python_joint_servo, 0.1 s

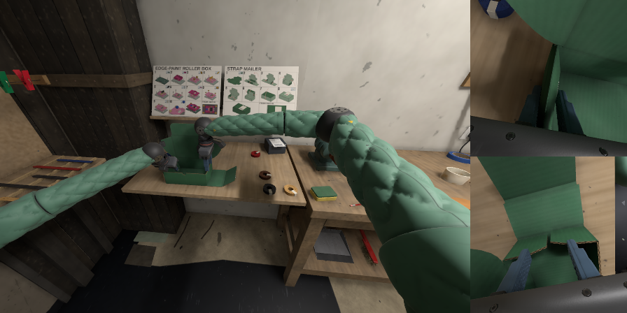R joints 97 22 -101 89 -85 81 -10, 832 31 82, 2 0 -100, -97 24 -2, 54. L joints 65 48 -68 104 52 -70 41, 890 225 36, 56 -13 -82, -23 -97 0, 23. Torso joints 639. Base. Head -8 31. Camera 152 -11 541, 84 -12 -52, -14 -99 0
right.servo_j([1.692, 0.378, -1.761, 1.553, -1.483, 1.417, -0.174])
right.gripper.move(0.054)
left.servo_j([1.141, 0.834, -1.179, 1.814, 0.906, -1.216, 0.722])
left.gripper.move(0.023)
torso.move(0.639)
base.move(0.000, 0.000, 0.000)
head.move(-0.141, 0.540)

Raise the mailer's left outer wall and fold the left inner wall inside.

right.servo_j([1.688, 0.378, -1.767, 1.554, -1.492, 1.412, -0.172])
left.servo_j([1.142, 0.835, -1.178, 1.806, 0.919, -1.218, 0.711])
left.gripper.move(0.016)
head.move(-0.138, 0.540)
